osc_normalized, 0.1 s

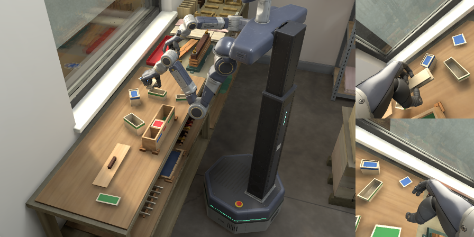R 562 43 997, -13 16 -98, 96 27 -9, 56, tips 15 11 125, 23 82 125, 7 83 125, -10 41 66, -22 39 60. L 448 342 991, 0 -1 -100, -94 -35 0, 20, tips 17 -22 106, 17 -70 107, 6 -45 64, -10 -41 58, -22 -41 52. Base. Camera -696 1473 2117, 50 -58 -64, -77 -64 -2

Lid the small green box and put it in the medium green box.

[-0.003, 0.039, 0.011, 0.078, 0.076, -0.045, -0.17, 0.000, 0.000, 0.000, 0.000, 0.000, 0.000, 0.000, 0.000, 0.000, 0.000, 0.000, 0.000, 0.000, 0.000, 0.000, 0.014, -0.027, 0.004, -0.074, 0.004, 0.022, 0.91, 0.000, 0.000, 0.000, 0.000, 0.000, 0.000, 0.000, 0.000, 0.000, 0.000, 0.000, 0.000, 0.000, 0.000, 0.000, 0.000, 0.000, 0.000]
